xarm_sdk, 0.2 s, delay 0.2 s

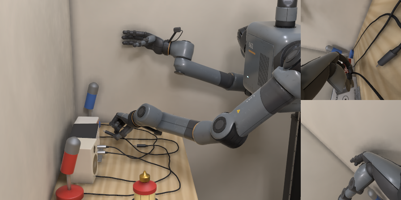R 494 -430 392, 97 24 3, 23 -96 16, 96, tips 17 -13 122, 29 106 124, 6 107 125, -18 107 121. L 583 -275 43, 63 -15 -76, -7 97 -25, 0, tips 15 -39 107, 24 -52 109, 6 -44 66, -13 -42 58. Camera 693 1315 735, -15 -93 -32, -99 16 0
right.set_servo_cartesian([494.4, -430.2, 392.0, 78.3, -80.5, 115.6])
right.set_gripper_position(850)
right.move_thumb(16.8, -12.7, 121.9)
right.move_index(29.1, 105.9, 123.5)
right.move_middle(5.6, 107.0, 124.6)
right.move_ring(-18.0, 106.8, 121.1)
left.set_servo_cartesian([583.5, -275.2, 43.3, -161.8, 36.9, -164.5])
left.set_gripper_position(0)
left.move_thumb(15.1, -38.5, 107.2)
left.move_index(24.4, -52.5, 109.5)
left.move_middle(5.6, -44.0, 66.5)
left.move_ring(-13.5, -42.2, 58.4)

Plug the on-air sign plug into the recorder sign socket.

right.set_servo_cartesian([494.3, -430.3, 392.0, 78.3, -80.4, 115.6])
left.set_servo_cartesian([586.4, -274.9, 42.0, -167.2, 27.4, -159.2])
left.move_thumb(17.9, -41.9, 105.9)
left.move_index(24.4, -47.5, 106.3)
left.move_middle(5.6, -44.0, 66.6)
left.move_ring(-13.5, -42.2, 59.4)
